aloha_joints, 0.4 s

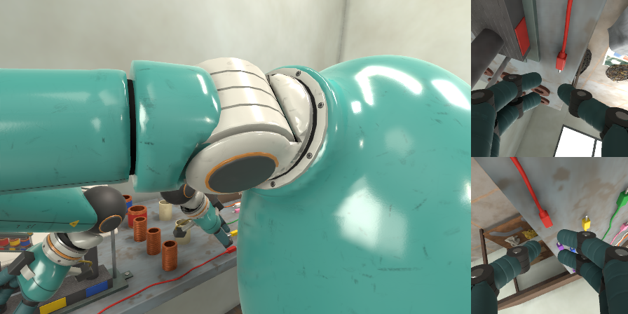R joints 111 1 -110 90 104 -93 124, 307 -19 62, 11 -67 -73, 93 -20 32, 16, tips 0 -17 146, 12 16 146, -12 16 146. L joints 54 85 -80 139 -146 101 -99, 313 442 67, 27 64 -72, -95 3 -32, 16, tips 0 17 145, 12 -16 146, -12 -16 146. Torso joints 482. Base. Camera -168 411 411, 71 -67 -21, -68 -73 5
[0.948, 1.482, -1.394, 2.423, -2.543, 1.763, -1.724, 0.13, 0.000, 0.017, 0.145, 0.012, -0.016, 0.146, -0.012, -0.016, 0.146, 1.944, 0.015, -1.919, 1.568, 1.813, -1.626, 2.158, 0.13, 0.000, -0.017, 0.146, 0.012, 0.016, 0.146, -0.012, 0.016, 0.146, 0.482, 0.000, 0.000, 0.000]

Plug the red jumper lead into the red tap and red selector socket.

[0.910, 1.461, -1.409, 2.339, -2.566, 1.717, -1.704, 0.13, 0.000, 0.017, 0.145, 0.012, -0.016, 0.146, -0.012, -0.016, 0.146, 1.901, 0.025, -1.958, 1.567, 1.781, -1.597, 2.166, 0.13, 0.000, -0.018, 0.146, 0.012, 0.016, 0.146, -0.012, 0.016, 0.146, 0.482, 0.000, 0.000, 0.000]
